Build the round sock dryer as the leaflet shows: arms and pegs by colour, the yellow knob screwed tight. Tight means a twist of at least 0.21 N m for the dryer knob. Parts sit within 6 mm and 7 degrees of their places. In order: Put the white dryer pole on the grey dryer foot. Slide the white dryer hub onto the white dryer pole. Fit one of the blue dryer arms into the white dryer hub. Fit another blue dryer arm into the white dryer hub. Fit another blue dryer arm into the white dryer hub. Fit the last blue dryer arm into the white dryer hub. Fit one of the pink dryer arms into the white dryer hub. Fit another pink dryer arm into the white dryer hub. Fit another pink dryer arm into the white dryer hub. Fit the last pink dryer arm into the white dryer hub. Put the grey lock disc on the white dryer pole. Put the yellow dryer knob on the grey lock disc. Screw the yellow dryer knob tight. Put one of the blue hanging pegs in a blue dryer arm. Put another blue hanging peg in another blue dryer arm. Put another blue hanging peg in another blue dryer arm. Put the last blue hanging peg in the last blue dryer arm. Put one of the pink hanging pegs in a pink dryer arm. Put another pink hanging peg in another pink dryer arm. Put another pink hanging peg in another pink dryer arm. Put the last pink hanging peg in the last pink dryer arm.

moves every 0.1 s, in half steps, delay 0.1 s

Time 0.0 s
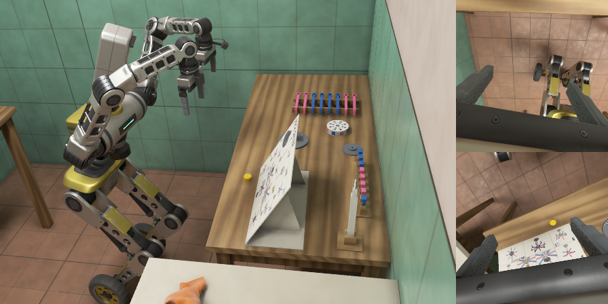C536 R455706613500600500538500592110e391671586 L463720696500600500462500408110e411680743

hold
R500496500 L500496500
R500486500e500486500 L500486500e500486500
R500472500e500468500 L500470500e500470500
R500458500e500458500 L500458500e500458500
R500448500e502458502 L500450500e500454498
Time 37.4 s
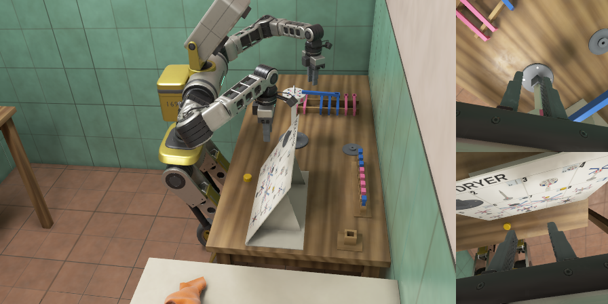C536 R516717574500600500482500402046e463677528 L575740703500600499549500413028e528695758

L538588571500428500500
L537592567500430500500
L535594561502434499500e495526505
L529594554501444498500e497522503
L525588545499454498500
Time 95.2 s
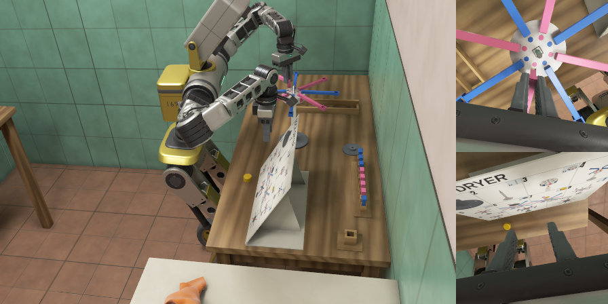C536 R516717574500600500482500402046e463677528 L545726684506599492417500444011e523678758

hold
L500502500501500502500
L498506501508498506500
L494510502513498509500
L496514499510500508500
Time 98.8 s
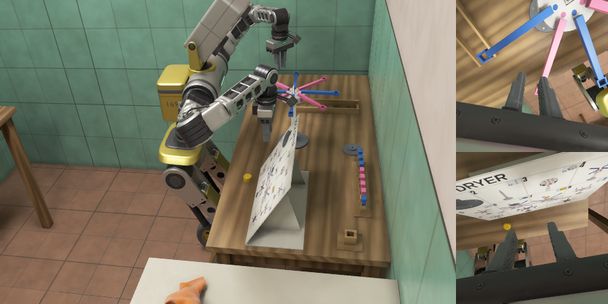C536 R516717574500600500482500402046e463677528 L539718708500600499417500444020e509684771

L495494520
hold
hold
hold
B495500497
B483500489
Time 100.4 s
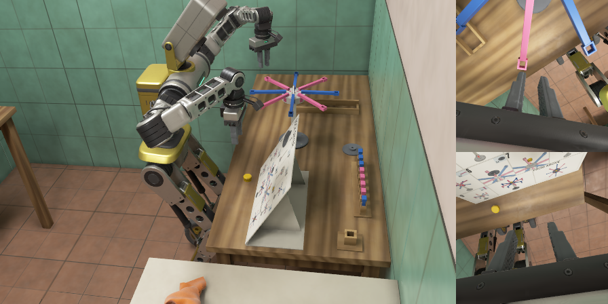C536 R493717576500600500478500402046e438677531 L520717711500600500415500447020e492685773

B499500543
R501500502 B500500551
B500500557
L500500500 B500500563
B500500568
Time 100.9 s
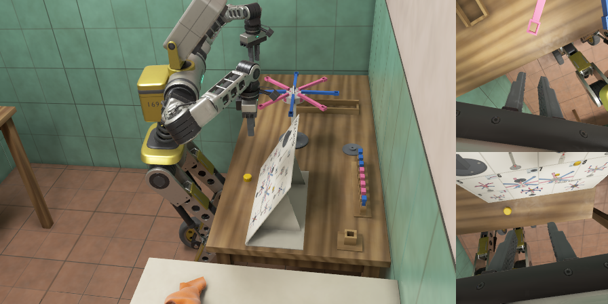C536 R507717588500600500495500400046e463676535 L510717726500600500426500433020e468685783

B500500572
R502500500 B500500576
B500500579
L498500502 B500500581
B500500582
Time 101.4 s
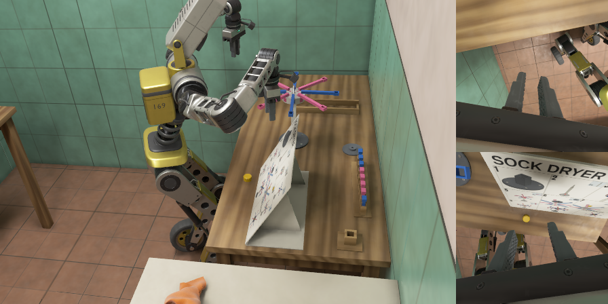C536 R524717612500600500523500403046e498676549 L488717745500600500447500415020e430685788

B500500583
B500500582
B500500581
B500500578
B500500575
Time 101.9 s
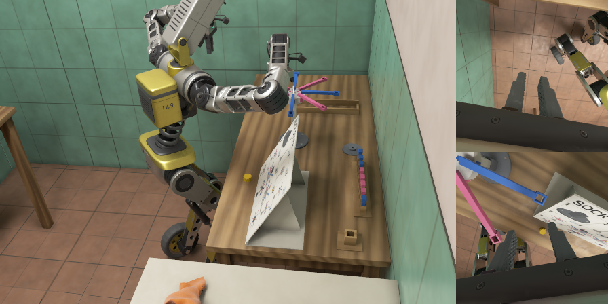C536 R534717642500600500552500415046e528676574 L458717758500600500476500403020e391685781

B500500571
B500500566
B500500560
L503500500 B500500554
B500500548
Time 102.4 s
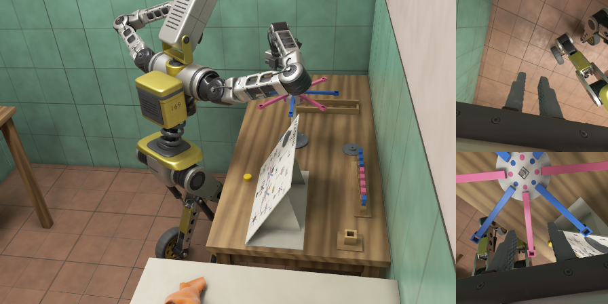C536 R534717670500600500573500432046e545676600 L431717761500600500503500400020e363685768

B500500540
B500500533
R500500497 B500500525
B500500516
L503500500 B500500507
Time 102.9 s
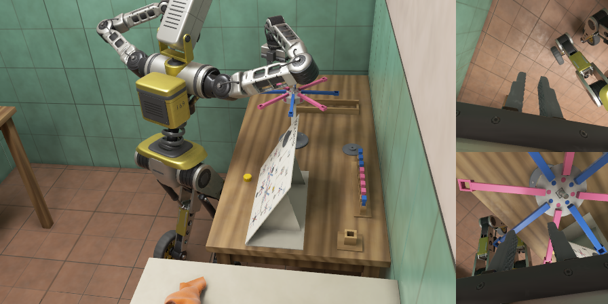C536 R533717681500600500580500440046e551677613 L420717760500600500514500401020e351685759

hold
hold
hold
hold
E488500
E462500
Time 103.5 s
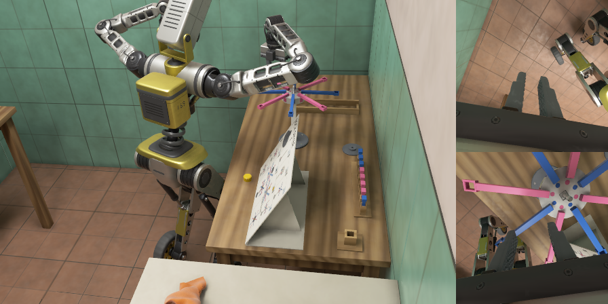C536 R532717681500600500580500441046e551677613 L419717760500600500515500401020e351685759

E428500
E398500
E381500
E380500
E397500
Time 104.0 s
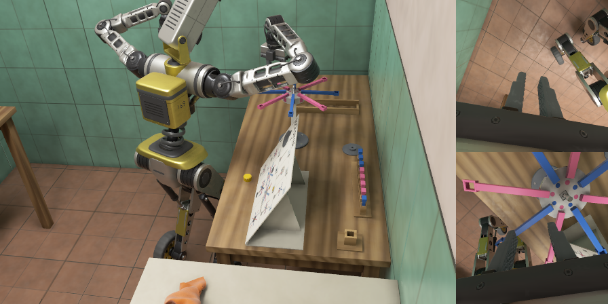C536 R532717681500600500580500441046e551677613 L419717760500600500515500401020e351685759

E429500
hold
hold
hold
hold
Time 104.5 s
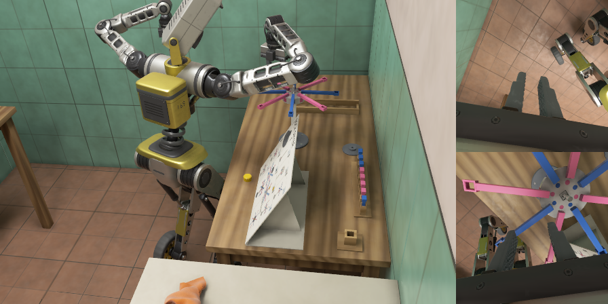C536 R532717681500600500580500441046e551677613 L419717760500600500515500401020e351685759

hold
hold
R500496500
R506480497
R517462494
R544450484
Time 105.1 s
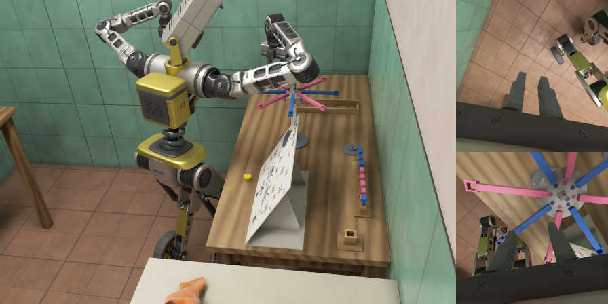C536 R534713681500600500580500441046e551676613 L419717760500600500515500401020e351685759

R571446472
R594456464
R606472460500500500504e498520480
R610486458e494510477
R613496456498500498500e492502481
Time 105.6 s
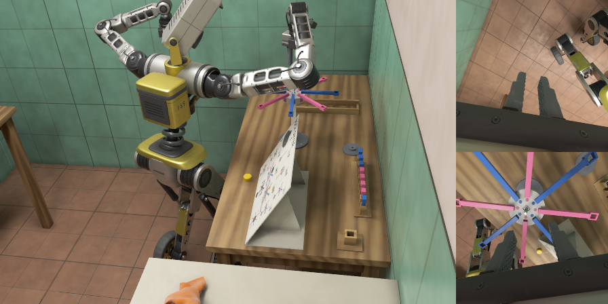C536 R559703671499600501580501440050e550680607 L419717760500600500515500401020e351684759

R613506456e495504487
R612518458e501512494
R610530458e508522503
R606542460e511528507
R594560464e510526505
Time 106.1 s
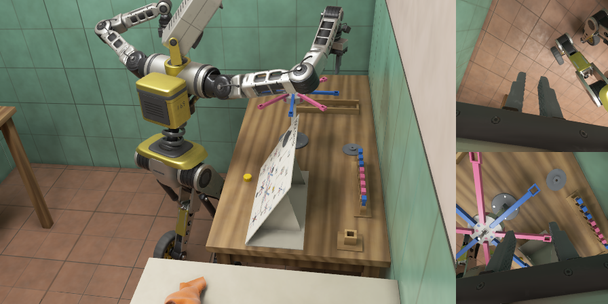C536 R588708660499600500580501441050e551684607 L419717760500600500515500401020e351685759

R581580469
R564596476
R550608481
R538616485
R529618491
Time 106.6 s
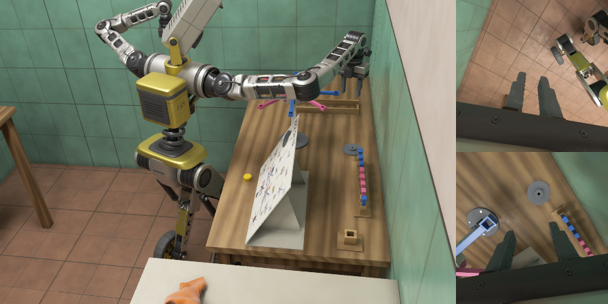C536 R604734654499600500580501440050e552692606 L419717760500600500515500401020e351684759

R521620492e504534496
R517620494e502532498
R513620495e504526502
R508616499
R504606498
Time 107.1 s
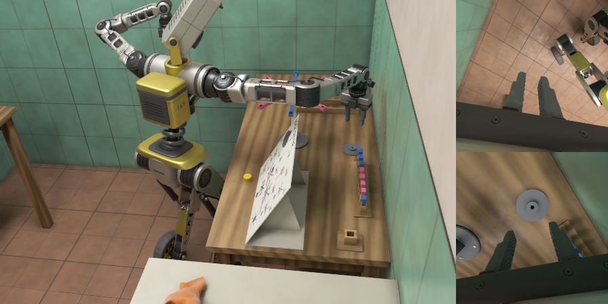C536 R608769652499600499580500441050e553699607 L419717760500600500515500401020e351685759

R504592498
R502576500
R500562500
R500536502
hold
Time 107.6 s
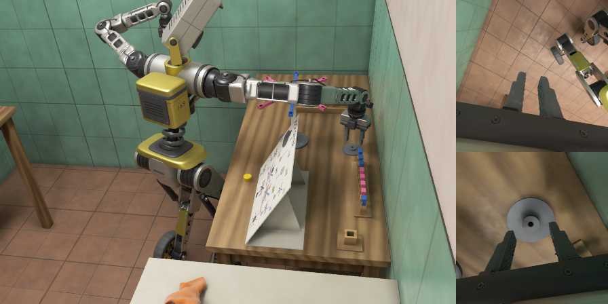C536 R609785652500600500580500441050e555702613 L419717760500600500515500401020e351685759

R500500500
hold
R500502500
R498514502
R498524502
R498528500
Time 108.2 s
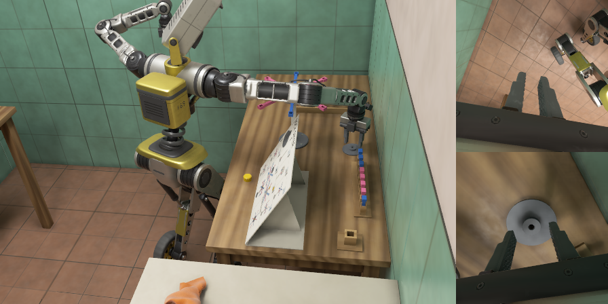C536 R608788652500600500580500441050e556702614 L419717760500600500515500401020e351685759

R498526500
R500518500
R500506500500500500460
R500500500500500500460
R500500500500500500467
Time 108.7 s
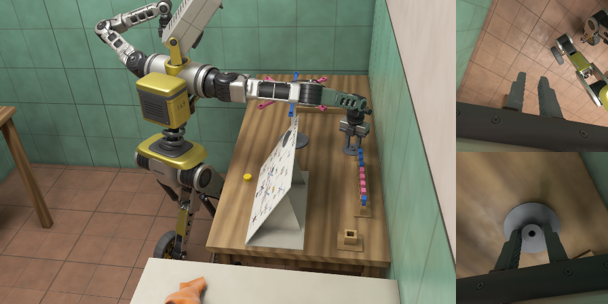C536 R608792652500600500580500441027e556703615 L419717760500600500515500401020e351685759

hold
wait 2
R500476500
R500450500
R500424500
R498408500
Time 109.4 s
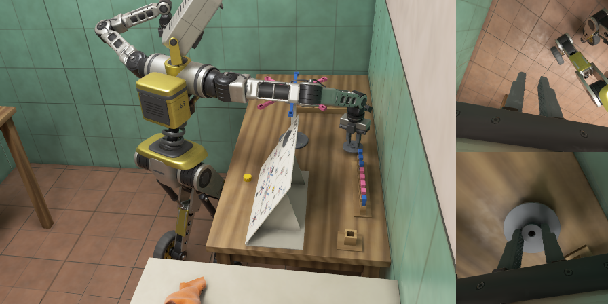C536 R608785652500600500580500441027e555701611 L419717760500600500515500401020e351685759

R496394502500500500500
R496384502
R494380503
R489382505
R487382505
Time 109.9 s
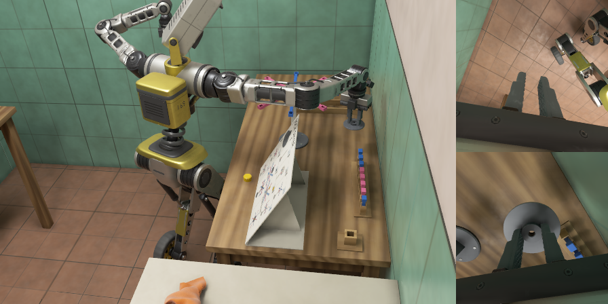C536 R607754653500600501580500441027e552698605 L419717760500600500515500401020e351685759

R485382507
R481382508
R477388510e505470516
R475408512e503470514
R477432510
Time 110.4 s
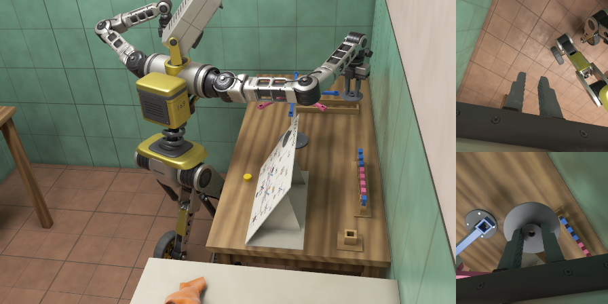C536 R602723655500600500580500441027e553692608 L419717760500600500515500401020e351684759

R477444510
R475444512e495466506
R464440517e488448499
R452438520e484442497
R439442525e480446494
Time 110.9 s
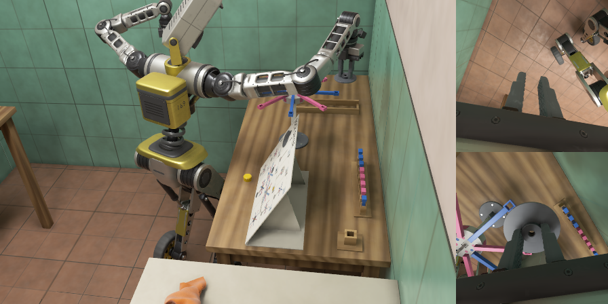C536 R594707658500600500580500441027e551682609 L419717760500600500515500401020e351684759

R421448531e481454492
R406466538e485470493
R398496541e497500494
R400528543e510526499
R406554540e516542501
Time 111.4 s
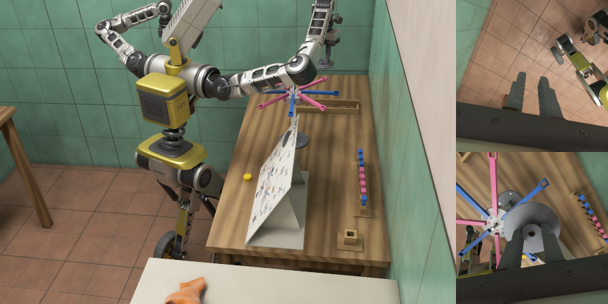C536 R570699668501600500580499441027e549677607 L419717760500600500515500401020e351684759

R414572534e514542501
R427580529e508532499
R443576525
R466562515
R485540507
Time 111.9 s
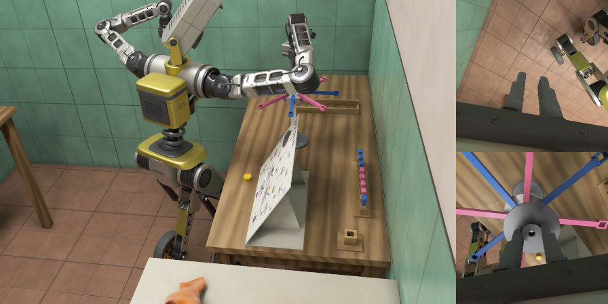C536 R551718676501600499580499441027e551685607 L419717760500600500515500401020e351685759

R496520502
R498506502
hold
hold
R500504500
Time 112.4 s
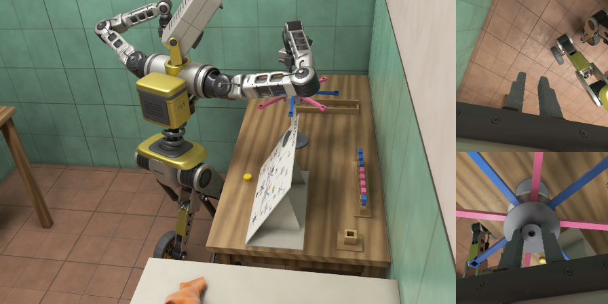C536 R550722676500600500580500441027e551686607 L419717760500600500515500401020e351685759

R500510500
R500514500
R500518500
R500522500
R500526500
